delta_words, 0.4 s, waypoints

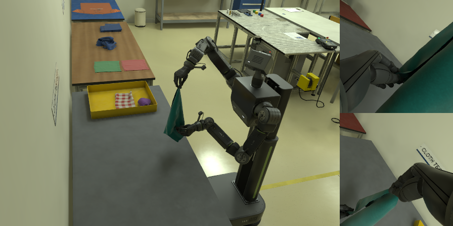R 107 769 1408, -10 99 -9, -74 -14 -66, 0, tips 12 40 102, 18 38 104, 4 43 106, -11 39 102, -23 40 92. L 116 1052 1392, -97 12 22, 22 2 97, 0, tips 13 -36 106, 17 -45 106, 3 -41 106, -11 -38 103, -23 -40 92. Base. Camera 1236, 4 56 83, 100 -6 0

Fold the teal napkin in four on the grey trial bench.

R right 0 tipaway 0t506527482i497484491m500487493r500500500 L right 0 open 1t506459476i498522489m501512493r500500500l500500500 B500500500
